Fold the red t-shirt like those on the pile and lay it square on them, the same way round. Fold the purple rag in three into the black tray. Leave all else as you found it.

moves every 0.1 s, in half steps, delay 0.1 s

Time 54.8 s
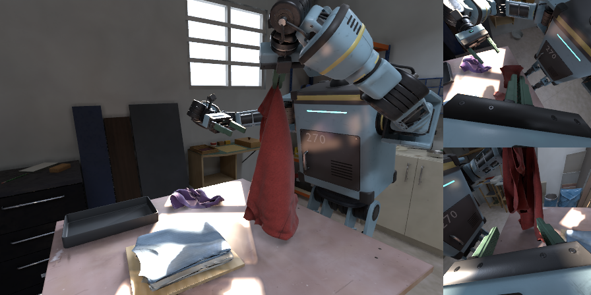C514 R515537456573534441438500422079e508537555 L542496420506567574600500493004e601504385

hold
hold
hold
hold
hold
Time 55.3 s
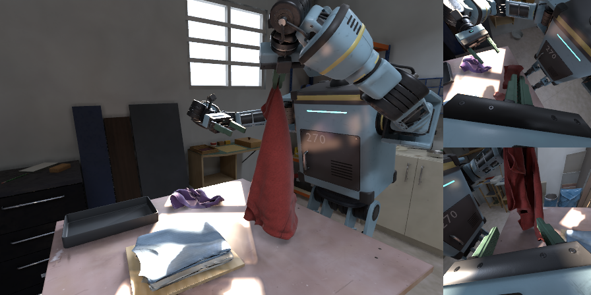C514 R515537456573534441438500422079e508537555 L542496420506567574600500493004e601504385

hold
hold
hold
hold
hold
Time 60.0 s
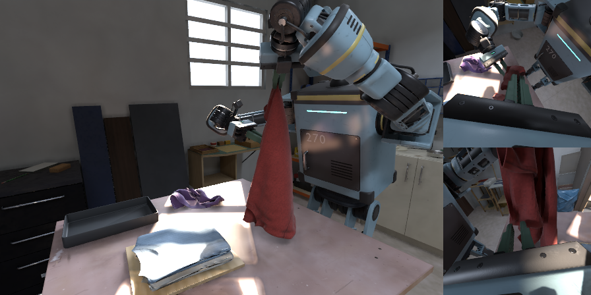C514 R538543438569534436432500426014e508540548 L542496420506567574600500493004e601504385

hold
R500500500500500500486
hold
hold
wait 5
R495498504500500500510
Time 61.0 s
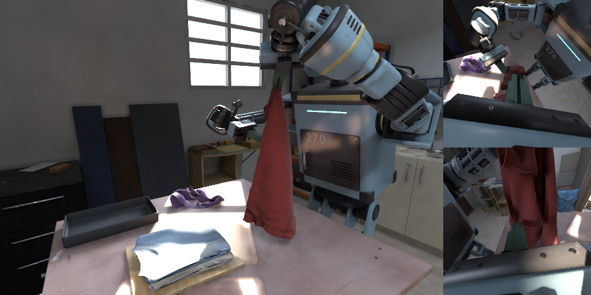C514 R538543438569534436432500426000e508540548 L542496420506567574600500493004e601504385

R489494510500500500525
R482492517
R477490521500500500526
R475488524e500488519
R472486525500500500522
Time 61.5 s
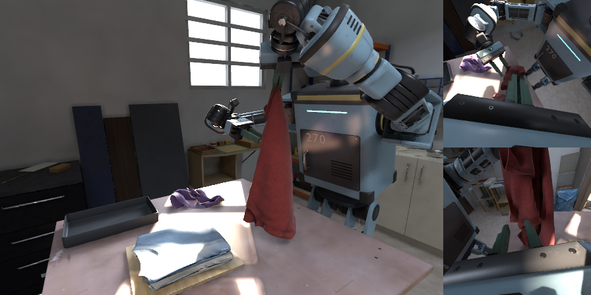C514 R533541442569534436432500426045e508539551 L542496420506567574600500493004e601504385

R472486525
R477490521500500500511
R482490517
R487492513
R493496507
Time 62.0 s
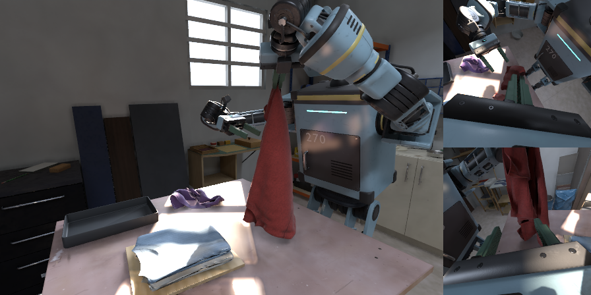C514 R527538448569534436432500427070e508538555 L541496420506567574600500493004e601504385

hold
hold
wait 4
R499500497499504502500 L498500499500498500500
R500500496499510502500 L495500497500494500500
R500502496499516502500 L493500496500490500500
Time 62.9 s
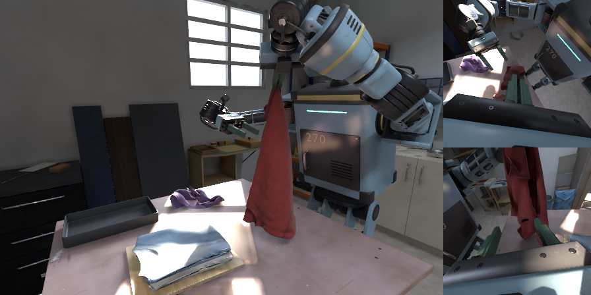C514 R526538448568534435431500427070e508538555 L541496420505567574600500493004e601504385

R500502493498520503497 L493500496500486500500
R500502493497524505500 L490500493500484500500
R498504492498526506497e505484532 L488500492500482500500
R498504492498526506500 L487500494500482500500
R498502492497526505500 L490500493502482501500
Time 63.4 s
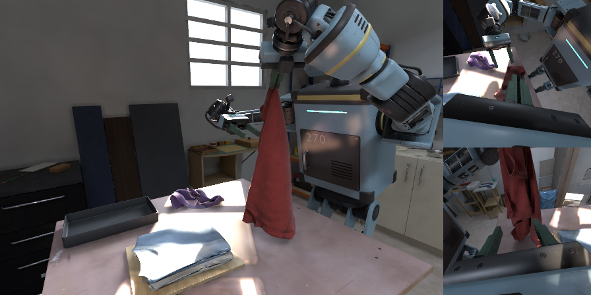C514 R526538446551536421417495444065e510535564 L538496419494567574600500508004e604505381

R500504493498528503500 L488502492502482501500
R500502493498528503497 L488498492500482500500
R499502494497526505500 L488498492500482500500
R499502494498526506500 L488500492500482500500
R499502494498526506500 L488500492500482500500
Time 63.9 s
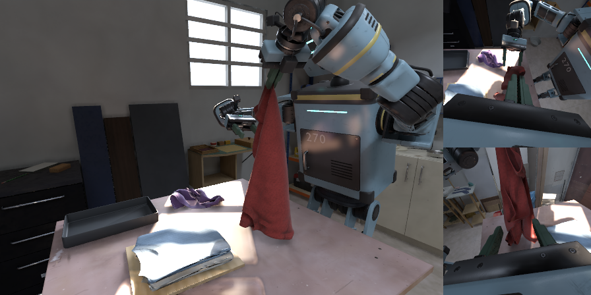C514 R526539444527535410406490468062e511529569 L535496417481566572597500525004e607506378

R499502494498526503497 L490500493499482502500
R499504494498524503500 L490500493500482500500
R499502494500524504500 L488500492500482500500
R498502496500526504500 L489500491500482500500e515496488
R496502495497528505500 L489500491500482500500
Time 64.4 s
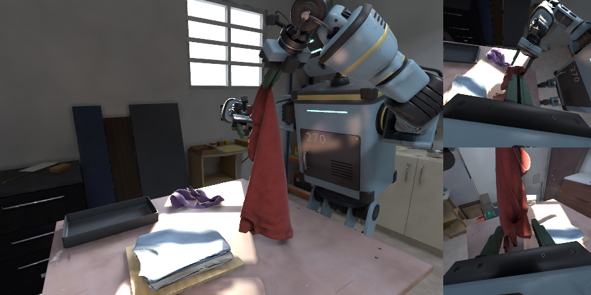C514 R526540442504535406402485491059e510527569 L532496415469567568591500541003e610507375

R496500495497526505500 L490500493500482500500
R496498495497524505497 L490498493500484500500
R498500496498520503500 L492500495500488500500
R499502497499514502500 L493500496500490500500
R498500499499508502500
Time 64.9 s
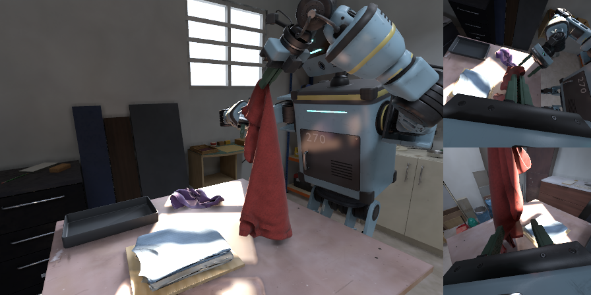C514 R525540441483533407402481511056e510533564 L530496413461567563585500553003e612506374

hold
hold
hold
hold
hold
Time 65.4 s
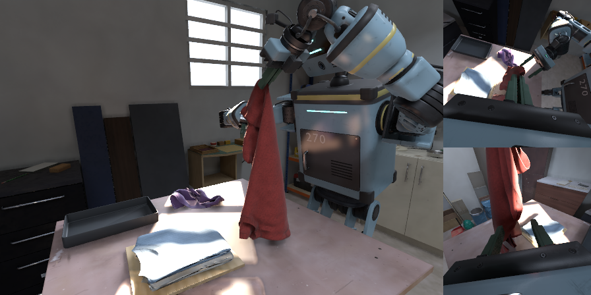C514 R525540441480532407403480515056e509534563 L529496413459567562584500555003e613506374

hold
hold
hold
hold
hold
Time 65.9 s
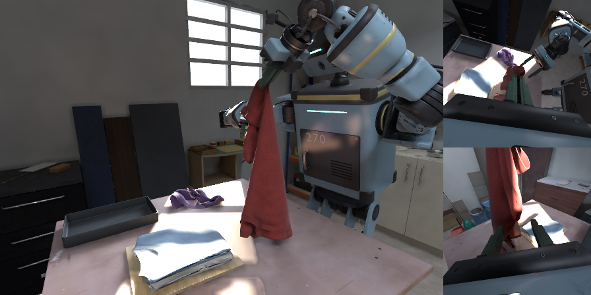C514 R525540441480532407403480515056e509534563 L529496412459567562584500555003e613506374

hold
hold
hold
hold
hold
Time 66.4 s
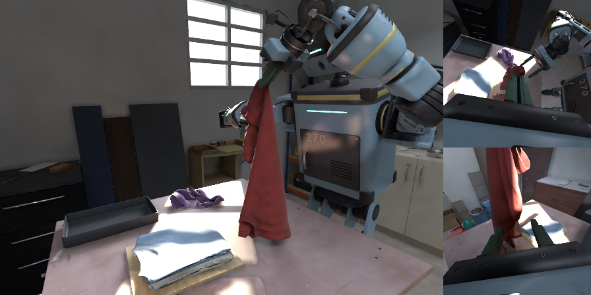C514 R525540441480532407403480515056e509534563 L529496412459567562584500555003e613506374

hold
hold
hold
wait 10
R500502493498502499500
R498504484499504497496
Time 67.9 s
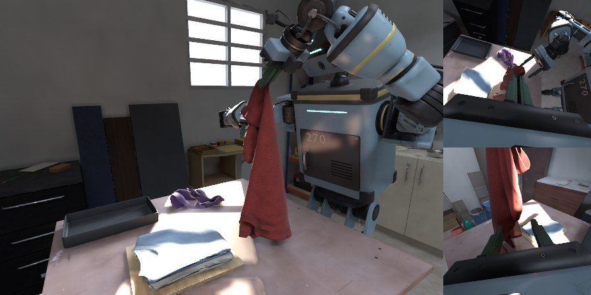C514 R525540441479532407403480515056e509534563 L529496413459567562584500555003e613506374

R496506476499508497500
R495508471499510494497
R494510465499510494500
R493510462499510494500
R493512462498510496500
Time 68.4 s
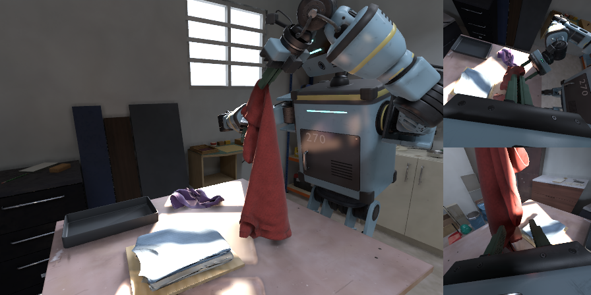C514 R524543432473532409404485523049e508538551 L529496412459567562584500555003e613506374

R491512463499506497497
R491512466
R491510470
R491510477
R494506484
